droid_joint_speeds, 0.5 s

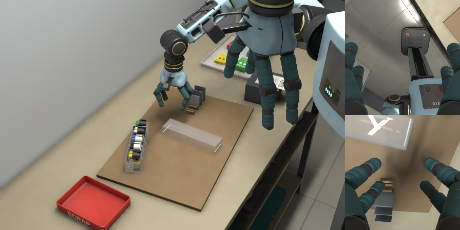R joints 17 94 -46 100 89 -60 44, 357 -506 101, 0 -1 -100, 81 -58 0, 54, tips 19 -35 131, 19 35 131, -19 34 131, -19 -34 131. L joints 156 10 -147 47 -23 115 -72, 462 196 634, 0 0 -100, 0 -100 0, 112, tips 19 66 131, 19 -66 131, -19 -66 131, -19 66 131. Torso joints 777. Base. Camera 766 705 1040, -25 -75 -61, -95 32 0

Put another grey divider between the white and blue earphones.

[0.04, 0.21, -0.47, 0.04, 0.18, 0.45, -0.10, 0.52, 0.000, 0.000, 0.000, 0.000, -0.002, 0.000, 0.000, 0.000, 0.000, 0.000, 0.000, 0.000, 0.00, 0.00, 0.00, 0.00, 0.00, 0.00, 0.00, 0.00, 0.000, 0.000, 0.000, 0.000, 0.000, 0.000, 0.000, 0.000, 0.000, 0.000, 0.000, 0.000, 0.001, 0.000, 0.000, 0.000]
